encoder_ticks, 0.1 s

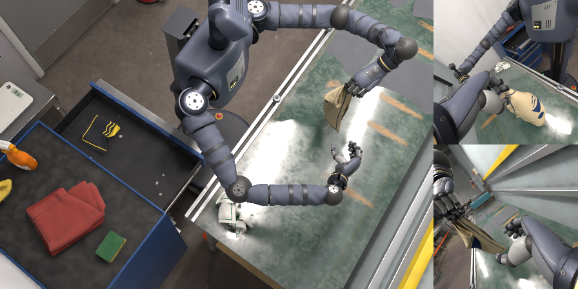R joints 71 31 -68 64 139 -63 0, 591 -28 279, -59 72 -36, 78 63 -1, 51, tips 15 14 124, 21 80 125, 4 80 125, -13 81 122, -28 83 110. L joints 90 31 -62 68 123 -110 -58, 514 154 375, -18 2 -98, 39 92 -6, 0, tips 16 -46 121, 22 -58 125, 4 -56 124, -12 -53 122, -27 -55 109. Torso joints 714. Base. Camera 485 -710 1581, -21 32 -92, 86 52 -2
2854,2395,1277,2780,3625,1333,2052,51,15,14,124,21,80,125,4,80,125,-13,81,122,-28,83,110,3074,2404,1346,2822,3452,796,1392,0,16,-46,121,22,-58,125,4,-56,124,-12,-53,122,-27,-55,109,714,0,0,2048

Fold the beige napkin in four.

2867,2380,1281,2792,3631,1314,2070,49,15,14,124,21,79,125,4,80,125,-13,80,122,-28,81,110,3084,2402,1335,2818,3470,790,1383,0,17,-56,116,21,-47,121,5,-55,123,-12,-53,122,-28,-55,109,709,0,0,2048
